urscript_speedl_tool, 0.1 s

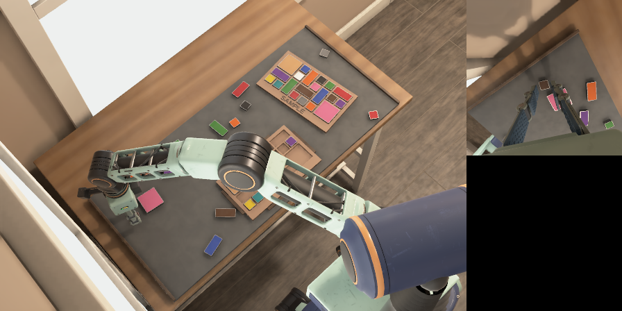R -364 1492 550, 0 100 0, -38 0 93, 32. Base. Camera 1547, -6 90 43, 100 7 0

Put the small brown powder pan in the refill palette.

speedl(in_tool([0.003, 0.000, 0.071, 0.00, 0.00, 0.00]), a=5)
rq_move(195)
set_base([0.000, 0.000, 0.00])
